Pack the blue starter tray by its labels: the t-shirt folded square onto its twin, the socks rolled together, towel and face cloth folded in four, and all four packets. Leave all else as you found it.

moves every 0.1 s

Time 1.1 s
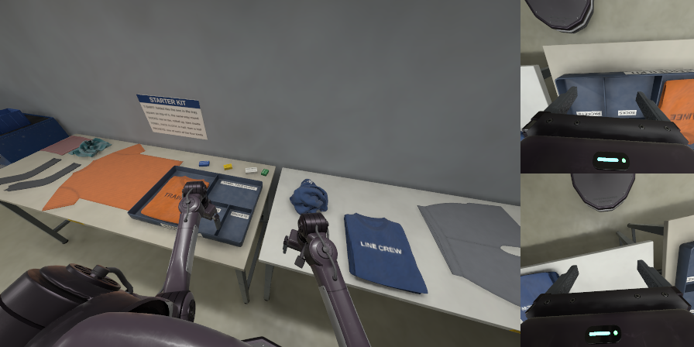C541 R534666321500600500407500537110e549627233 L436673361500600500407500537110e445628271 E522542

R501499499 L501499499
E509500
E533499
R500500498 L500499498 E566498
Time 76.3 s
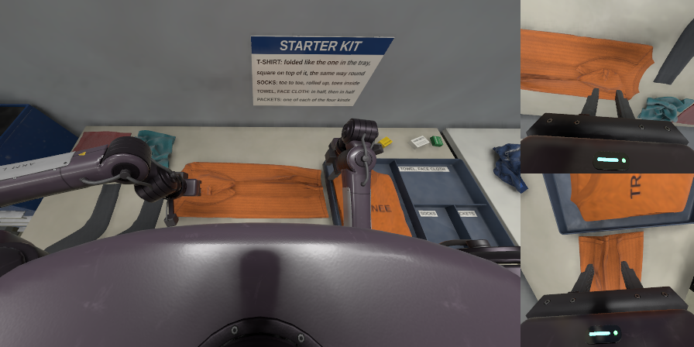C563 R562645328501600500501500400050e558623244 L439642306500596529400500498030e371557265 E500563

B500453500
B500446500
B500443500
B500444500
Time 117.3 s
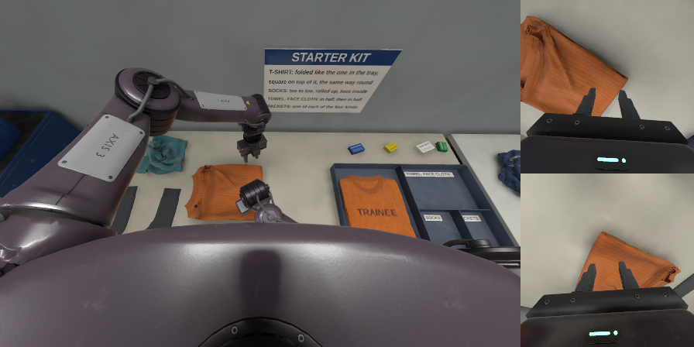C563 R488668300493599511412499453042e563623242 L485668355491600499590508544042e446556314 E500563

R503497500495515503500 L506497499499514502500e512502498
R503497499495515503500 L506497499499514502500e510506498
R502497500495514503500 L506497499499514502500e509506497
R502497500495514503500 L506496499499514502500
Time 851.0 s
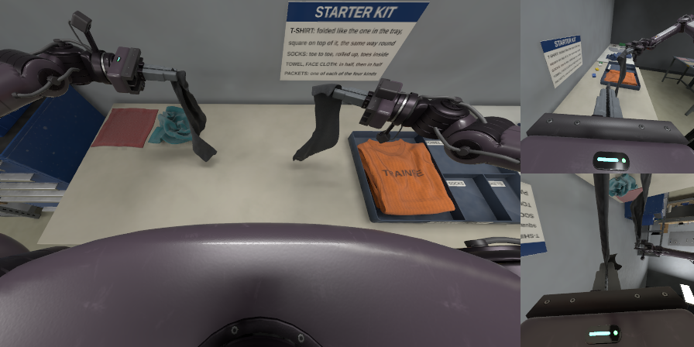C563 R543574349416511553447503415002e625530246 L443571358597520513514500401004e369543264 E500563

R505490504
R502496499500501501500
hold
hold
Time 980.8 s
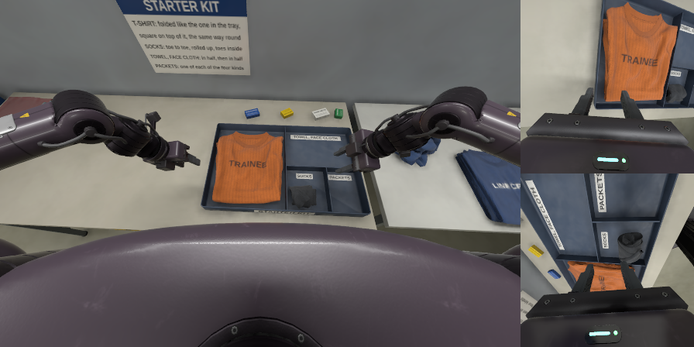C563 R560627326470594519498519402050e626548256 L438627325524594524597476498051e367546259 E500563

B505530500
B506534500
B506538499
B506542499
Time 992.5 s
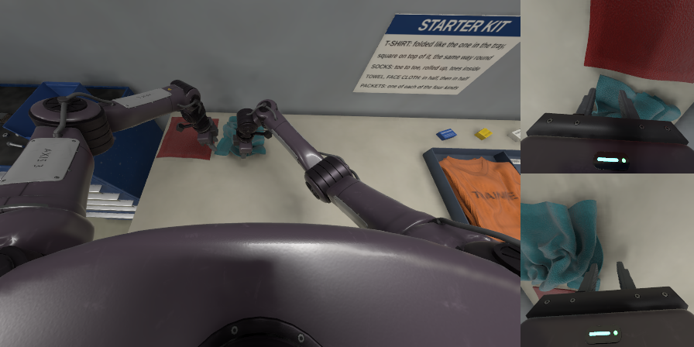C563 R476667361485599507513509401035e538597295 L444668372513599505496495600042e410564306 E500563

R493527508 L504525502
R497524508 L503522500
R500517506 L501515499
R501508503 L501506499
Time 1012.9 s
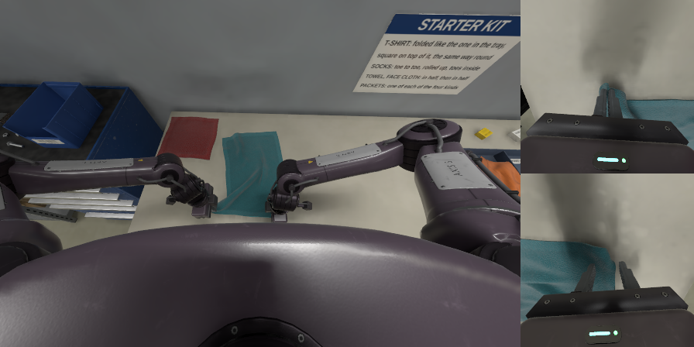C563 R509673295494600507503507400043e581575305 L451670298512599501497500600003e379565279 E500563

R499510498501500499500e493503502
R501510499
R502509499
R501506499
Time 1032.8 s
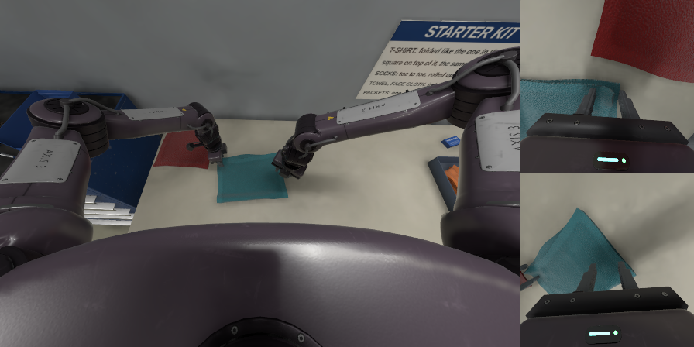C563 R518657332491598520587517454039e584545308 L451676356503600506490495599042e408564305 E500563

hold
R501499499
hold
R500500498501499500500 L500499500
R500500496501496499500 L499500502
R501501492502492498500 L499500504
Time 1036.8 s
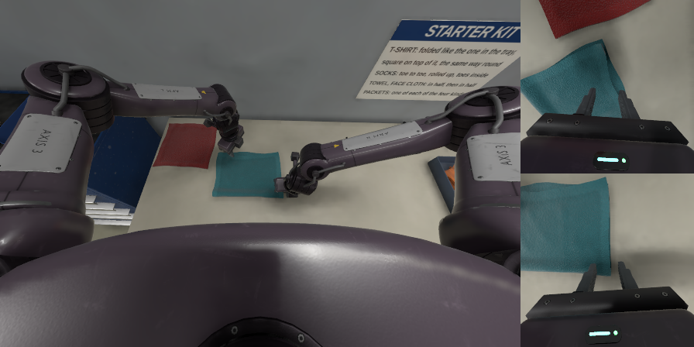C563 R519662319490594532599507509039e591556304 L470660359500599514551489585042e418552311 E500563

R498501501 L524499501503516504500
R498501500501502501500 L523499500502516504500
R497501500501502501500 L524499500502517503500
R497500500500502501500 L524499501503516503500
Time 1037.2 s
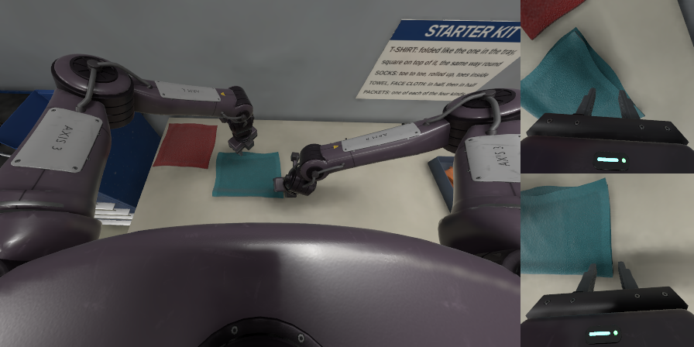C563 R519663320489594533599509507039e591557304 L480659360498598517571489569042e428551313 E500563

R498500500500502501500 L524500501503516504500
R498501499 L525500500502516505500
R498501499 L525500500501516505500
R498501499 L525501500501516505500
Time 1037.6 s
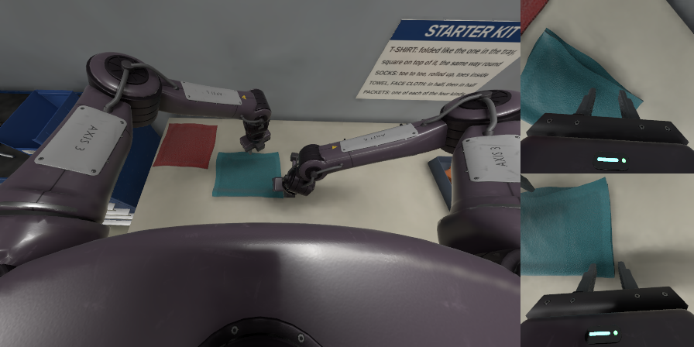C563 R518664320489594533599510505039e590558304 L491660361496598520587494549042e439551314 E500563

R497501499 L524503500501515506500
R497502499 L524505501502515506500
R498502499 L525505501502516506500
R498502499 L525506500501516506500e532514492
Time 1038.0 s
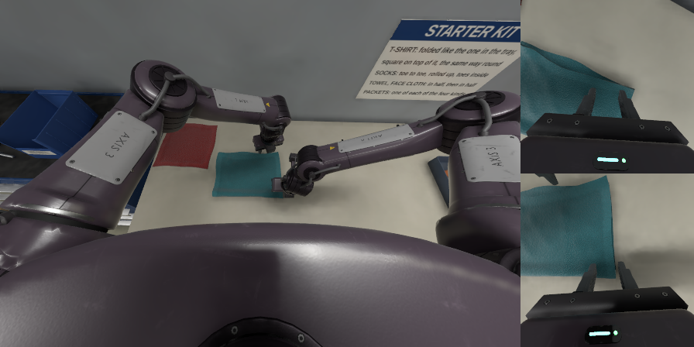C563 R517665320489594533599510505039e589559305 L503662362492597524596502527042e454553313 E500563

R497502499 L525507500501515505500e530519491
R497502499 L524507500501515505500e530520489
R497501499 L520505500501512505500e526518488
L514503499501509503500e518515491
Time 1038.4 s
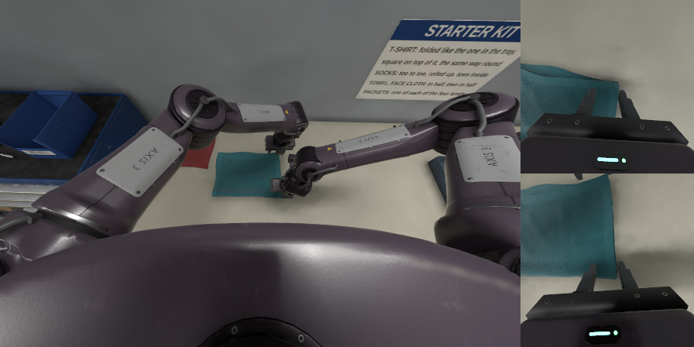C563 R516666320489594533599510505039e588559305 L513665363489596526599509507042e466560309 E500563

R498500499 L506501499
hold
L498500499
hold
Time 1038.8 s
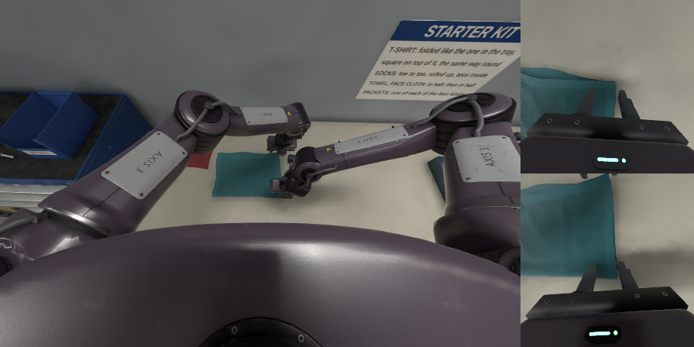C563 R516666320489594533599510505039e588560305 L514666363490596527599509505042e468562308 E500563

hold
hold
hold
L498499499
R499499499 L497499499
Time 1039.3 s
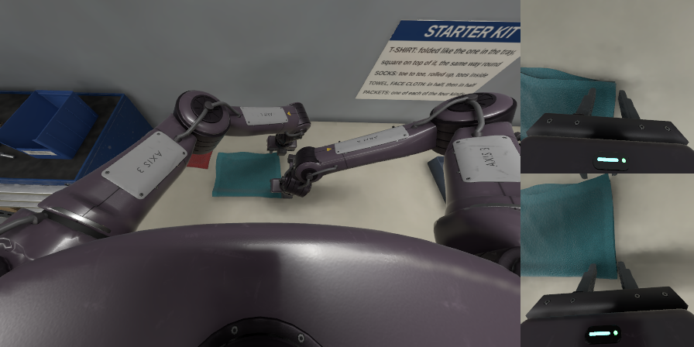C563 R516666320489594533599510505039e588560305 L514666363490596527599509505042e467562308 E500563

hold
hold
hold
Le502506499
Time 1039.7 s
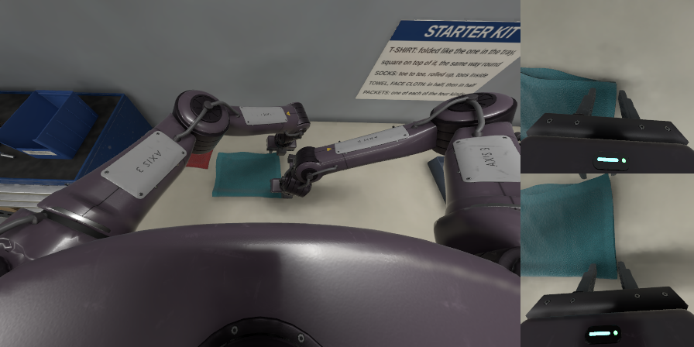C563 R516666320489594533599510505039e588560305 L513666363490596527599509505042e467562308 E500563

L499499498e498512499
Le494517498
Le493518497
Le495517497
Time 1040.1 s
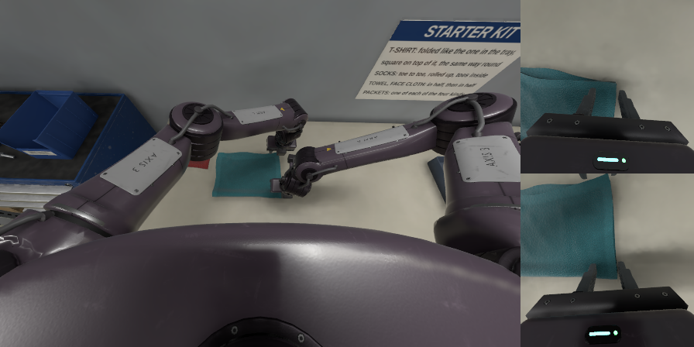C563 R516666320489594533599510505039e588560305 L513666363490596527599509505042e464568307 E500563

Le496517496
Le496517496
Le497516495
Le497516495
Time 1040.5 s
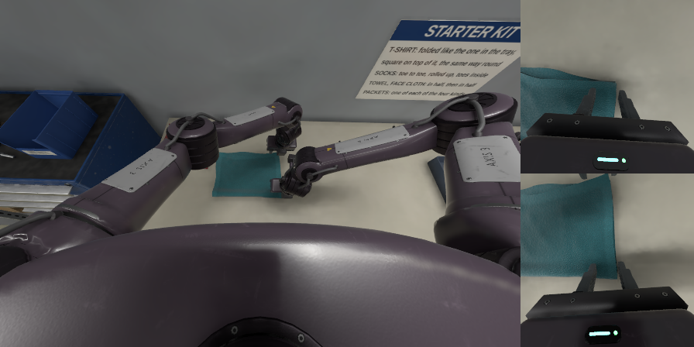C563 R516666320489594533599510505039e588560305 L513666363489596527599510505042e461575306 E500563

L499499499e496516494
Le496516494
Le497516493
Le496517492
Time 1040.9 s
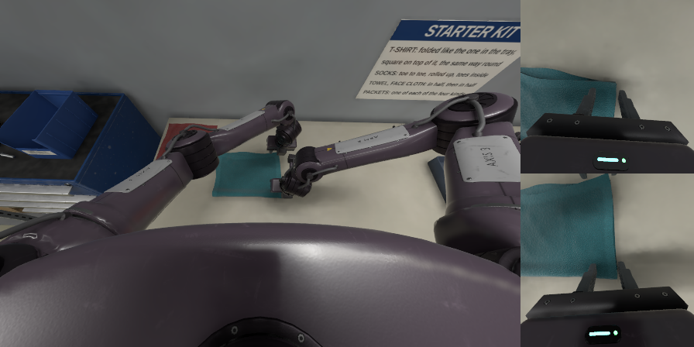C563 R516666320489594533599510505039e588560305 L513666363489596527599510505042e459582303 E500563

Le496517491
Le497516491
Le497516490
R499500499 L499500499e498515490
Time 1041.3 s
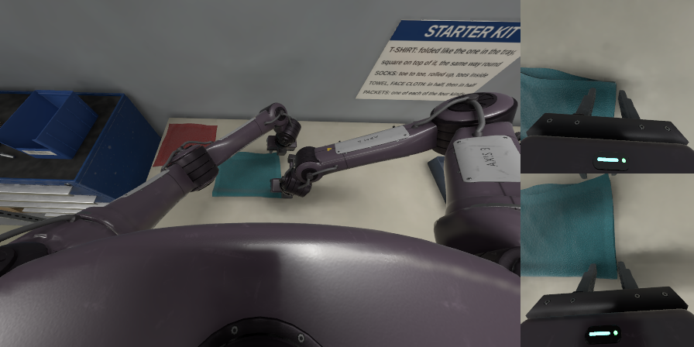C563 R516666320489594533599510505039e588560305 L513666363489596527599510505042e457590299 E500563

R499503499 L498503499e499508494
R499507499 L499506499
R500511499 L498510498
R500514499 L498513498
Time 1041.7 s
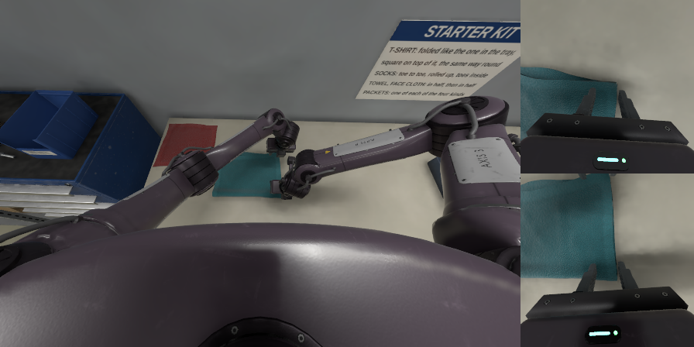C563 R516670320489594533599510505039e587562305 L513670363489596527599510505042e456593297 E500563

R499514499 L498514499
R499513499 L499513498
R499510498 L499510498
R499507499 L498506498
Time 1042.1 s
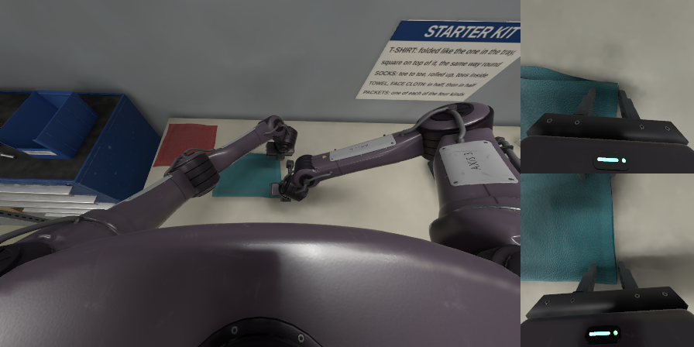C563 R516675320489594533599510505039e586565305 L513676363489596527599510505042e457593297 E500563

L499502499
L499500499500501500497
hold
hold
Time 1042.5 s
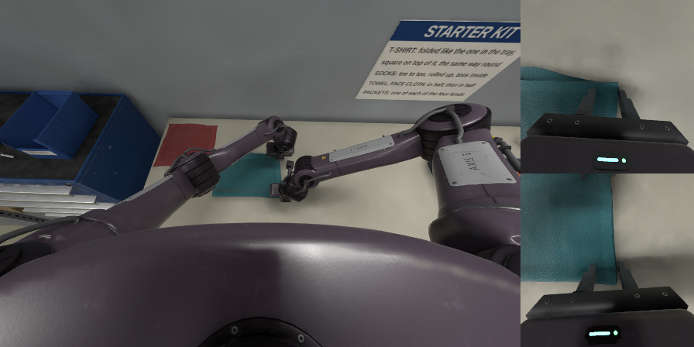C563 R516676320489594533599510505039e586566305 L513676363490596527599510504042e457593297 E500563

L499499498500500500496
L499499498500500500508
hold
hold
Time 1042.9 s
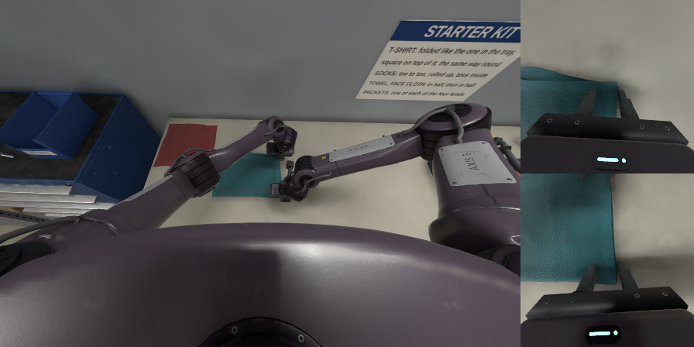C563 R516676320489594533599510505039e586565305 L513676363490596527599510504040e457593297 E500563

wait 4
R498500499
L498500499
R499501499 L498501499
hold
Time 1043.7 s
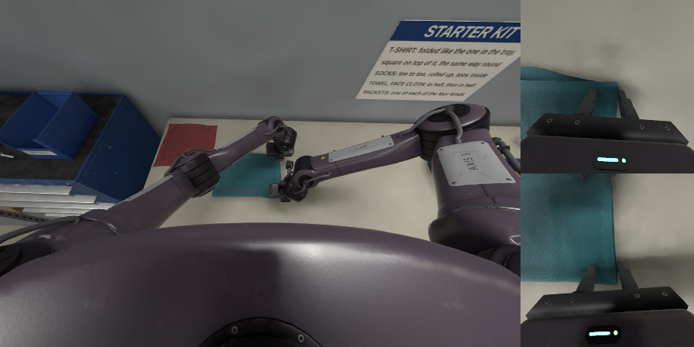C563 R516677320489594533599510505039e586566305 L513677363490596527599510504040e457593297 E500563

R500501499
R499502500 L499501499
R499502500 L499502499
R500501499
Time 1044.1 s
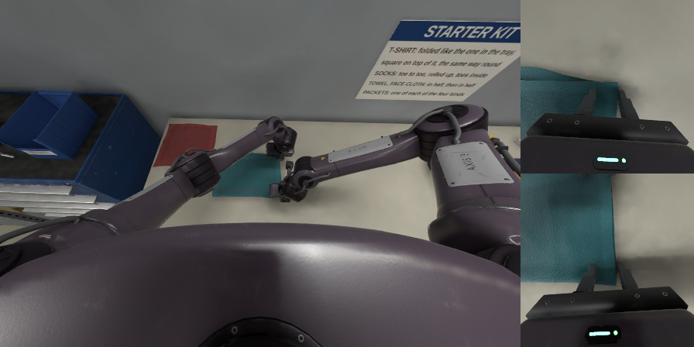C563 R516677320489594533599510505039e585566305 L513677363490596527599510504040e458593297 E500563

R500501499
R499501499500500500500
R499501499500500500492 L498501499500499500492
R498501499 L497501499
R497501499 L496501499
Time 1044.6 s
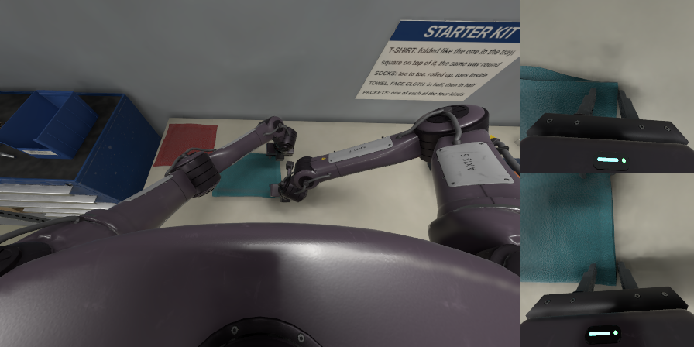C563 R516677320488593534599510505039e585566305 L513677363490596527599509505040e457593297 E500563

R496501499 L495501499
R496501499500500499492 L494502498
R496501499500500499492 L494501498500500500492
R496501499500500500492 L494501499
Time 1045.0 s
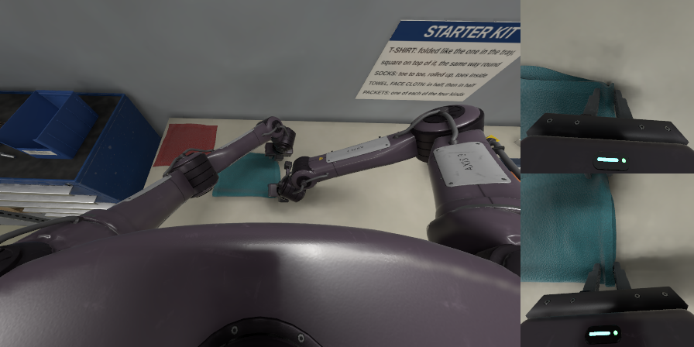C563 R514677320489593534599510505024e584567306 L512677363490596527599509505024e456594297 E500563

R497502499500500500492 L494501499500500501492
R497502499500500499492 L495501499
R497501499500500499493 L495502499500500500493
R496501499 L494501499
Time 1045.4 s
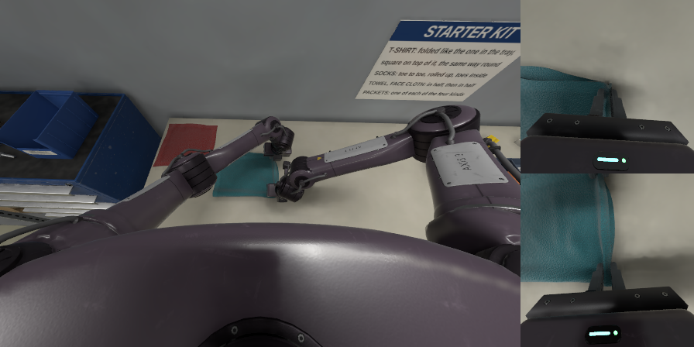C563 R513677320488593534599510505012e583567306 L510677363490596527599509505012e455594297 E500563

R497502499500500500495 L495501499500500500496
hold
R499501499 L497501499500500500496
hold
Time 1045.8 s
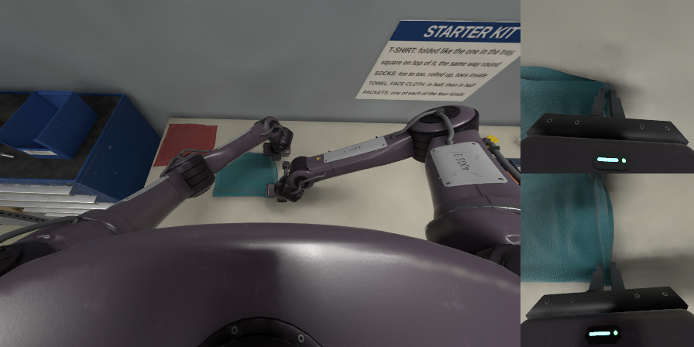C563 R512677321488593534599511505011e583567306 L510677363490596527599509505009e454594297 E500563

R499501499500500499496
L498501499
hold
hold
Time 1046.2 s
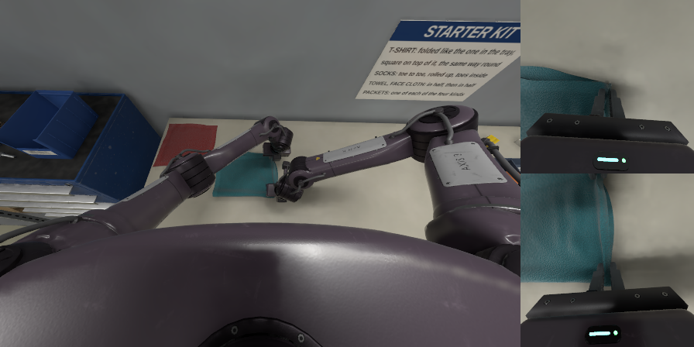C563 R512677320489593534599510505011e583567306 L510677363490596527599509505009e454594297 E500563

R498496499499500499500 L497496499
R496490499499500497500 L495490499501500499500
R494484498500500496500 L493483499501501497500
R492478498500501496500 L492478498500501497500
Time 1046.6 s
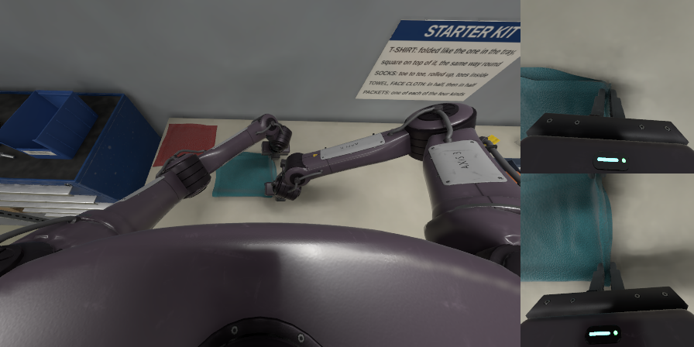C563 R511673320491594534600507505010e581567307 L508673362492596528600507504009e450595297 E500563

R491476499500501497500 L491476498500500498500
R491476499 L491475499
R490477499 L489476499
R488477500 L488478500
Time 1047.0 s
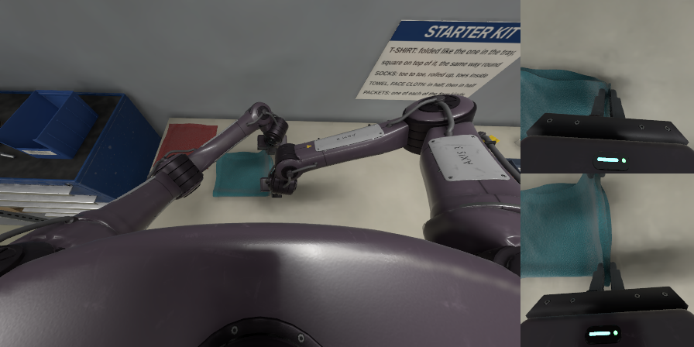C563 R508663320494594534600505504010e578564309 L504663362494596528600505504009e446596297 E500563

R486479499 L486479500
R484481499 L484480499
R482482499 L483482498e496503498
R481484499 L484483499500501500500e503513489
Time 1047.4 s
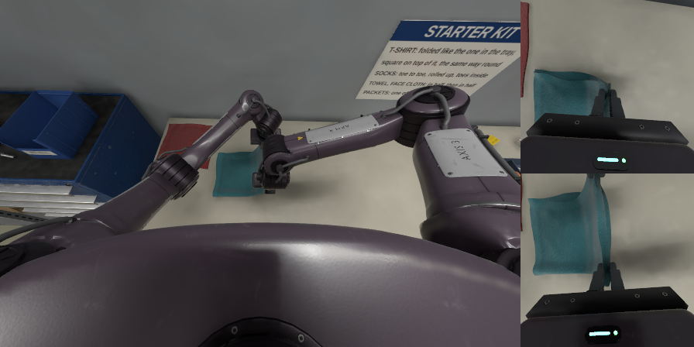C563 R501654320494594534600505504010e572561311 L498654363494596528600505504009e443597296 E500563

R484488499 L488487499e512521480
R488492498 L488492498e513521478
R493495498 L491496498500499501500e506512487
hold
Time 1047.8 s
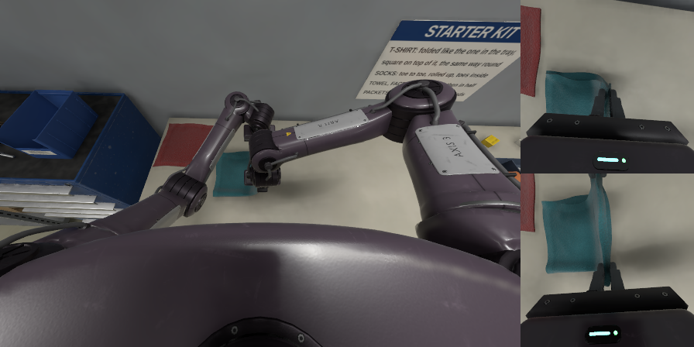C563 R496651320494594534600505504010e567560313 L493651363494596527600505504009e449605288 E500563

hold
hold
hold
hold
L500498498
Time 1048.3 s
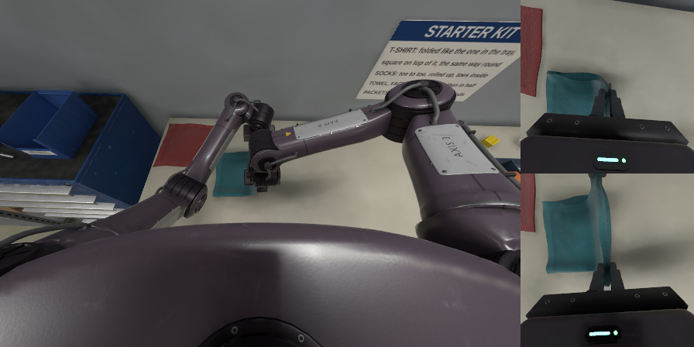C563 R496651320494594534600505504010e567560313 L493651363493596527600506504009e448605288 E500563

hold
hold
hold
B500504500
B500516500
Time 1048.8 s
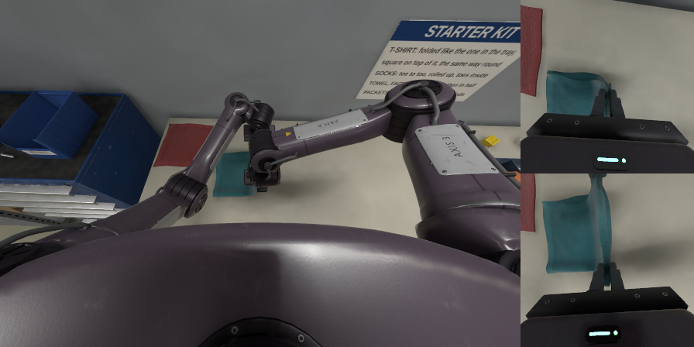C563 R496651320494594534600505504010e566560313 L493651363493596527600506504009e448605288 E500563

B500531500
B500541500
B500543500
B500537500
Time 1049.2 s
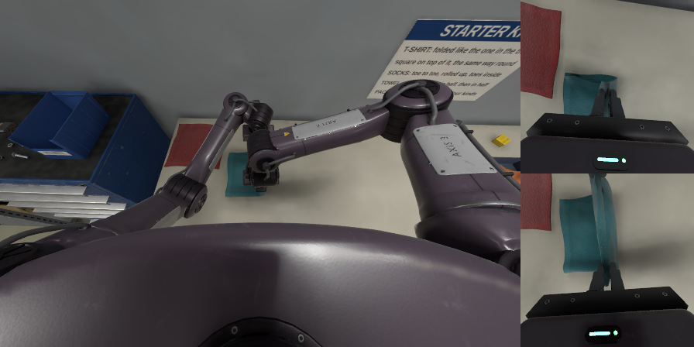C563 R494651320494594534600505504010e562560313 L492651363493596527600506504009e445605288 E500563

B500524500
hold
hold
hold
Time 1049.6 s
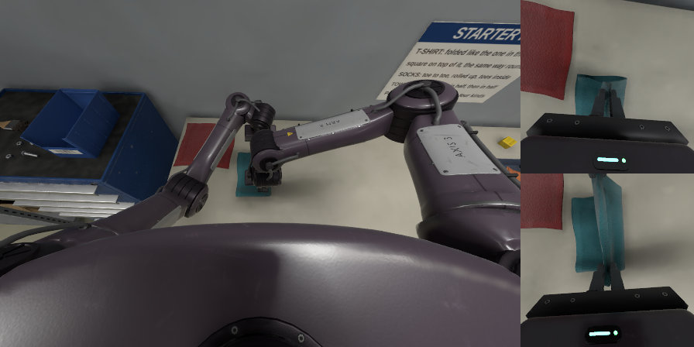C563 R497651320494594534600505504010e569560313 L494651363494596527600505504009e450605288 E500563

hold
hold
hold
hold
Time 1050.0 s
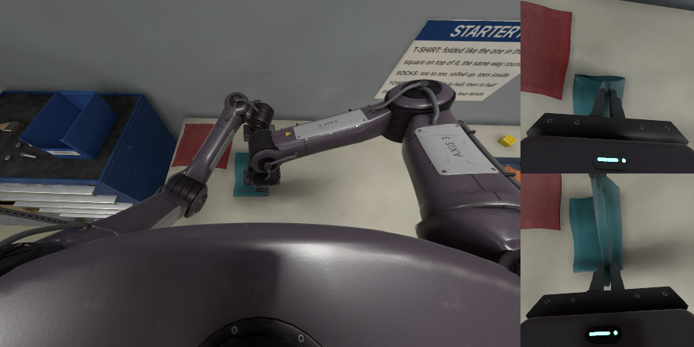C563 R495651320494594534600505504010e567560313 L493651363494596527600506504009e449605288 E500563

L501498498
hold
hold
hold
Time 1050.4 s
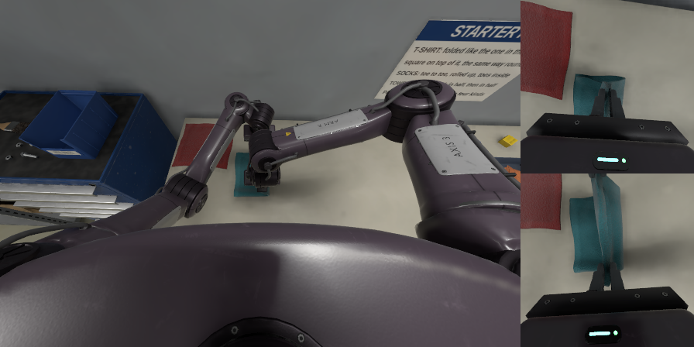C563 R495651320494594534600505504010e566560313 L493650363493596527600506504009e448605288 E500563

hold
R495502499500500499500 L495501499500500498500
R492505499500500497500e482496504 L492504499500501497500
R489509500501501495500e470492505 L489509499500501496500e480506495
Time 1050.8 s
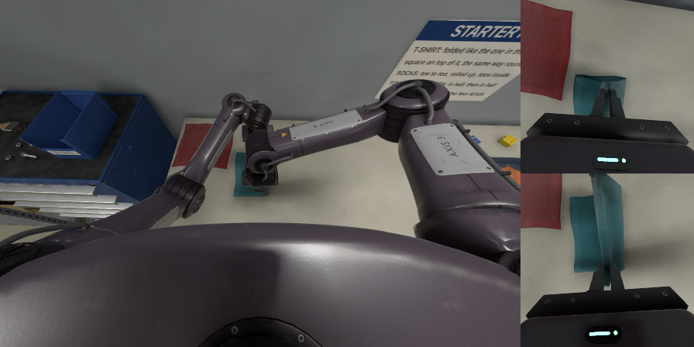C563 R494652320496594533600503504010e563559314 L491651363496596527600504504009e446605287 E500563

R486511500501501494500e463493504 L487512499501501494500e477509490
R485513500500501494500e462495502 L486513499501501493500e475508490
R486514500501501494500e466501499 L486513500501501494497e476505493
R488515500501501495500 L489514500501501494500
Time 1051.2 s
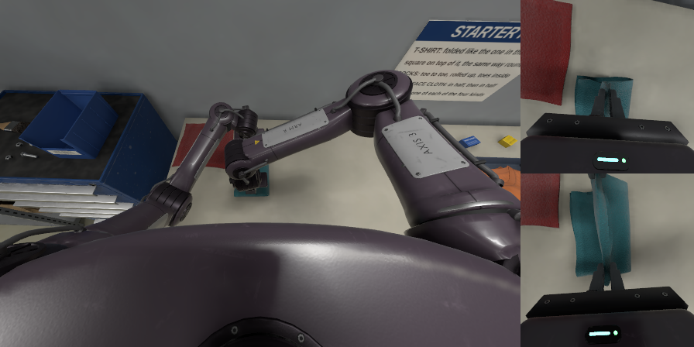C563 R488658321505594535600494503010e547558314 L486658363504596528600495503009e437609283 E500563

R490516500500501495500 L490516500500501494497
R491516500500501496500 L491516500500501495500
R490517500500501496500 L491517500500501496500
R490516500501501495500 L491516499500500495500
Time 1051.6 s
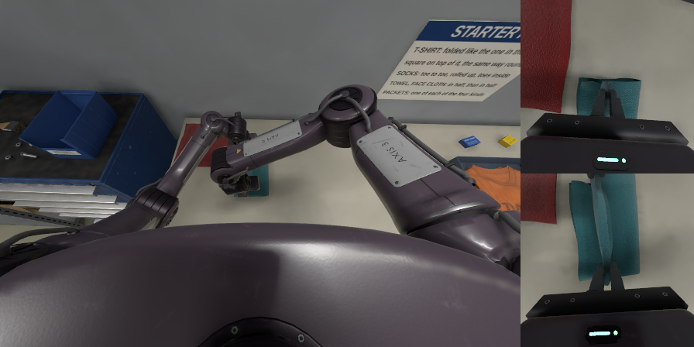C563 R484664321511593534599488501010e537563312 L482664363511595528599488501009e428610280 E500563

R490515500501501495500 L490515499501500495500
R491512499500501496500 L491512500501501496497
R494508499500500497500e489511493 L494508500500501497500
L498503499500500498500
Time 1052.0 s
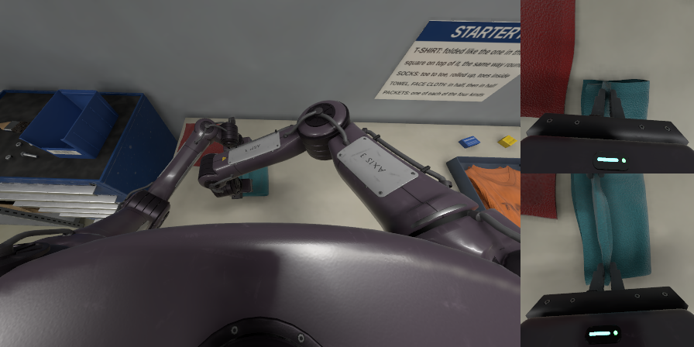C563 R480671321518592535598480500010e529568308 L478671364518594528598481500008e424610278 E500563

R501501499 L501500499
hold
hold
hold
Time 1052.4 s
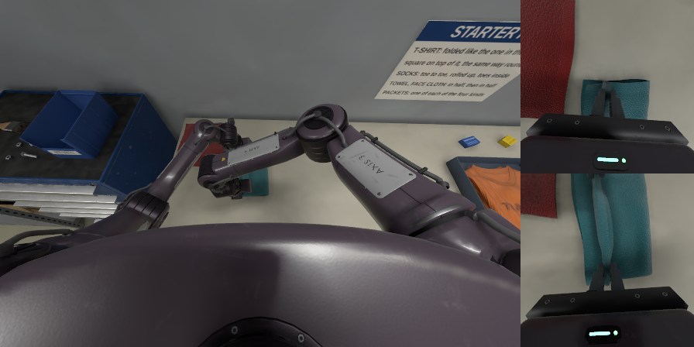C563 R479671321518592535598480500010e528569308 L478671364519594528598480501008e423610278 E500563

hold
L501500499
R502499499
hold
